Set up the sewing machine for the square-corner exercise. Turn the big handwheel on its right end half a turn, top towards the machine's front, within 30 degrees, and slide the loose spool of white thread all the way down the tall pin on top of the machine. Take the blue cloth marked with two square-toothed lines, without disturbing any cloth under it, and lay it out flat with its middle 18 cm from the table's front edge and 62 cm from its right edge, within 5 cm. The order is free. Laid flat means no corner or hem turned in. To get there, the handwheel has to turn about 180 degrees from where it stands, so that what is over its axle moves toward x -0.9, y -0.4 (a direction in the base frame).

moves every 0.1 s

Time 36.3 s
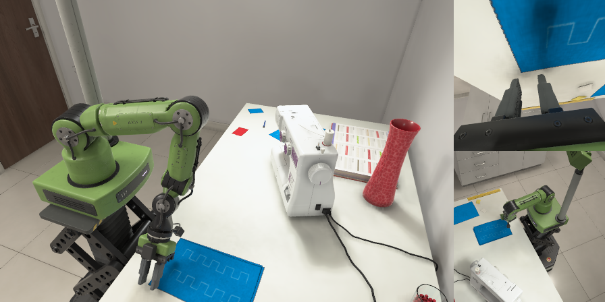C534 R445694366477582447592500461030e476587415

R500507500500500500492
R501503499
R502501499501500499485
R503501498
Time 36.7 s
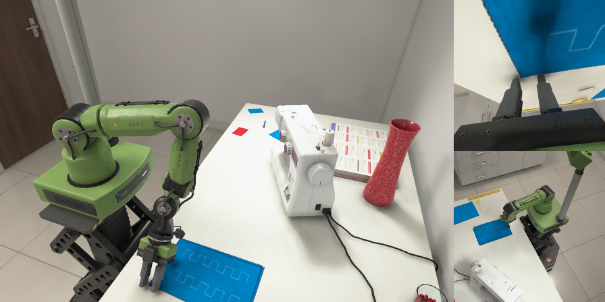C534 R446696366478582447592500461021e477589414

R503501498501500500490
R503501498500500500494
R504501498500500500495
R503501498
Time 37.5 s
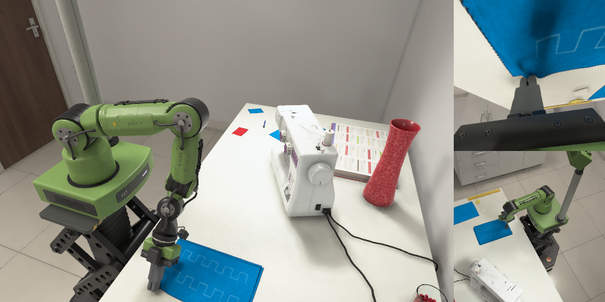C534 R448695364477582447592500461002e476587414

R499492500
hold
hold
hold
hold
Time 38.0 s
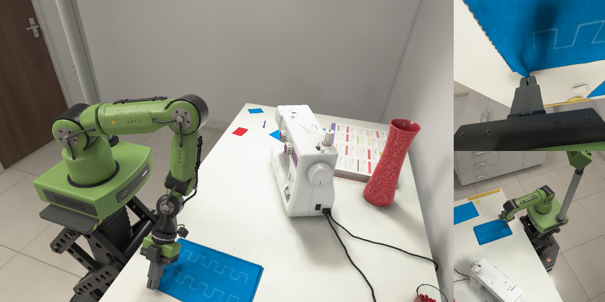C534 R448693365477582447592500461002e476585414

hold
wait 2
R491500500
R483500500
R477500499
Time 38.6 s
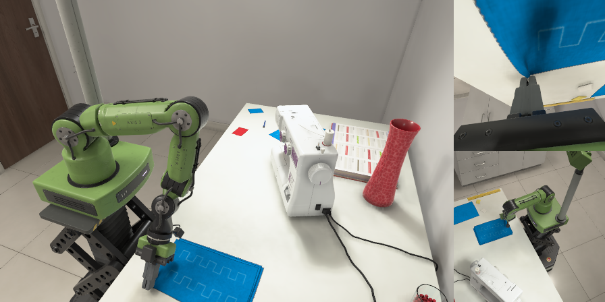C534 R444693365477582447592500461002e476586413

R475500499
R474500499
R475500499
R477501500
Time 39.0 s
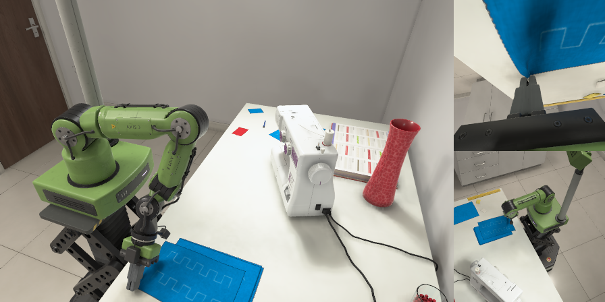C534 R433694364477582447592500460002e476590410

R481502500
R490504499
R499504498
R503503498
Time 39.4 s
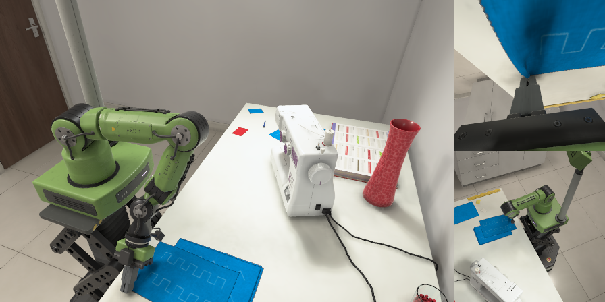C534 R431696364477582447592500461002e476594408

R502502499500500500510
R499501500500500500509
R496501501500500500519
R495501502
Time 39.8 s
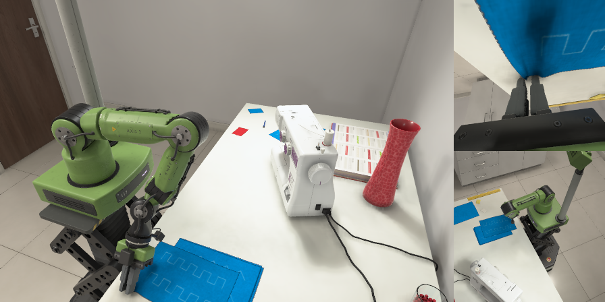C534 R430696364477582447592500461013e476594408

R494501503
R497497502
R500494501
R504494499
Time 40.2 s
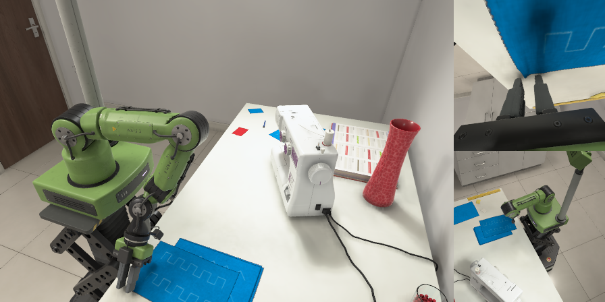C534 R430694364477582447592500460021e476594409

R506496499
R507500498
R506504498
R503505498
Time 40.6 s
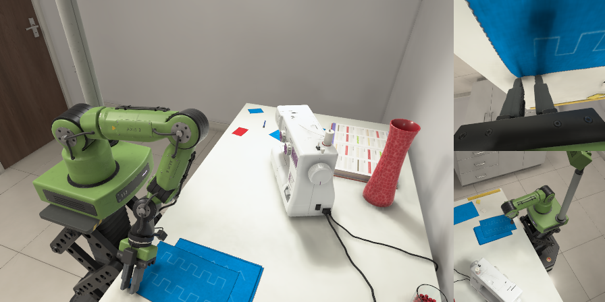C534 R432695364477582447592500460021e476592409

R502503499
R501496500
R501488502501500499500
R502479506503500498500
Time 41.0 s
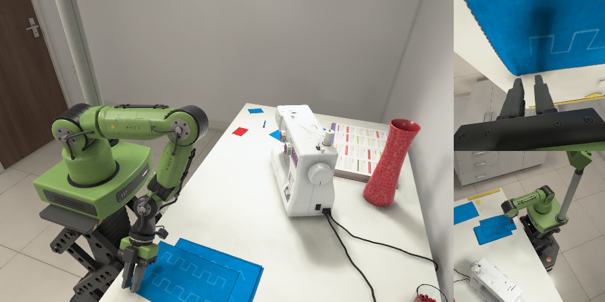C534 R433692364478582448592500461021e476590409

R503475511507501496500
R505484518514501493500
R507496523520501491500
R508502525523501489500
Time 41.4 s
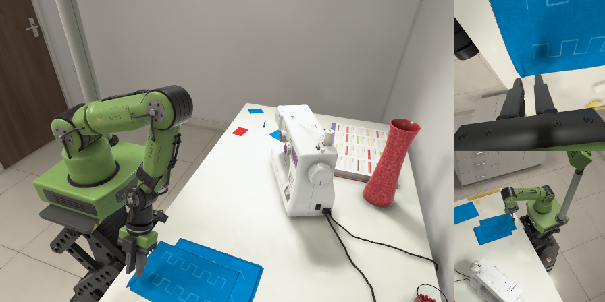C534 R436687373486594468591500459021e468573398

R509502526523501488500
R510502526523502488500
R510501527524502489503
R510501527524501488500
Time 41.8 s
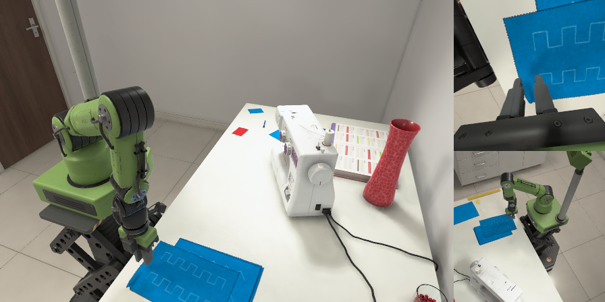C534 R441688384502600502590499457021e451566379

R509500527524501488500
R509500527524501488500
R510499526523501488500
R509498523521501489500
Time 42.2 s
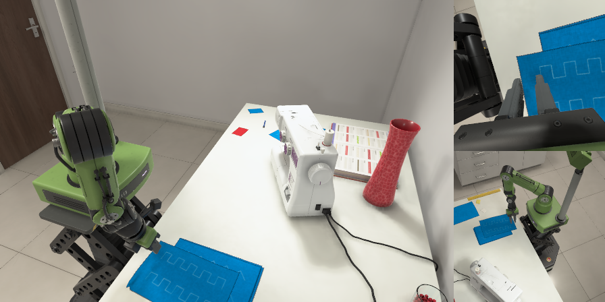C534 R445688395518592535589499455024e437570364

R507498520518501491500
R504498515514501494500
R503498511510501495500
hold
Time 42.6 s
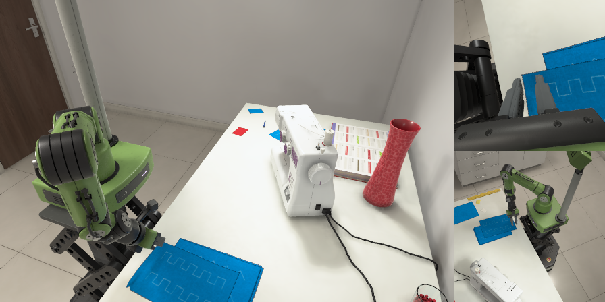C534 R447688401527582551589500454024e429577358

hold
hold
R503504507500499500500
R507510513
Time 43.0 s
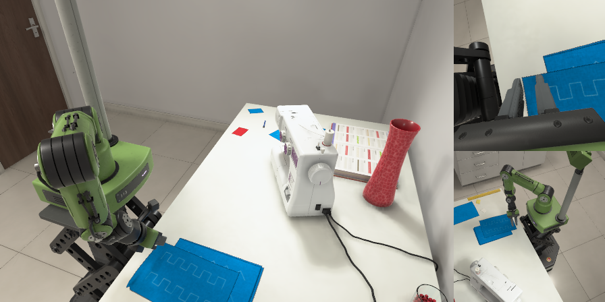C534 R448689403526582551589500455024e430579357

R509514516500498501500
R508515514500498501500
R505513509
R501509503500500499495
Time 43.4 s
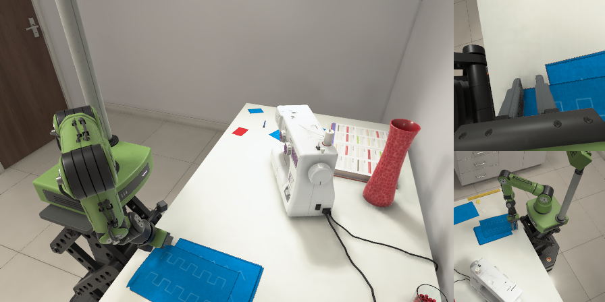C534 R451696407525582552590501456024e436586358

R500504500
R500501499500500500490
R501501499
R501501499499500500493
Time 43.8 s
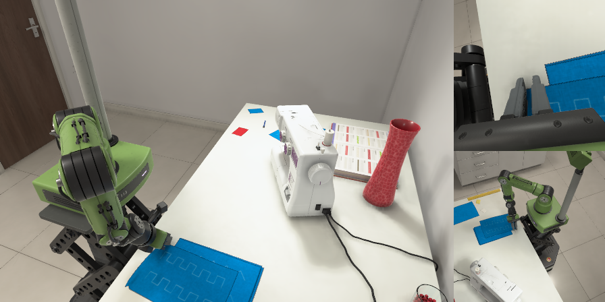C534 R451696407525582552590500456007e436587358

R501501499
R501501499500500500495
hold
R501501499
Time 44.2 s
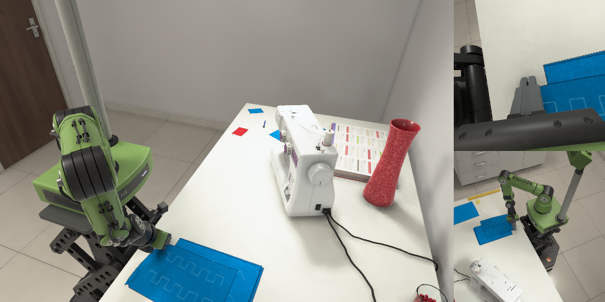C534 R452696407525582552590500456002e436587358

R501498499
R501495499
R500492500
R499491500
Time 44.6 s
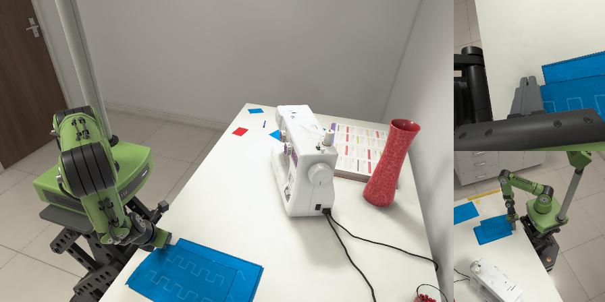C534 R452694407525582552590500456001e436585359

R499493500
R499497501
R499499501
hold
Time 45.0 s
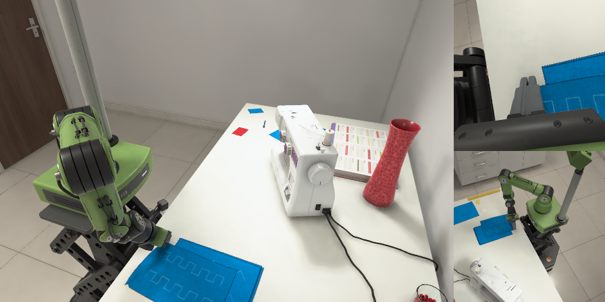C534 R452693407525582552590500456001e436584359

hold
hold
R502499506500501500500
R504499512500502500500
R508499518500503500500
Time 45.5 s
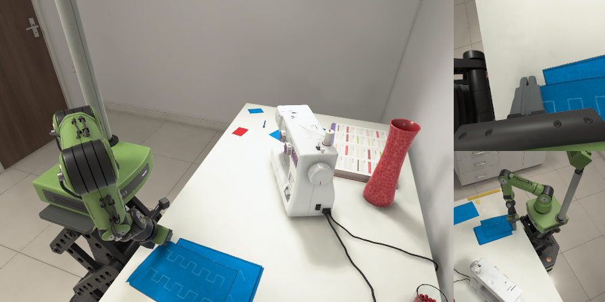C534 R453693409526582552589500455001e437584359

R511499523500505500500
R514499526500506500500
R515499527500506500500
R516499526499505500500
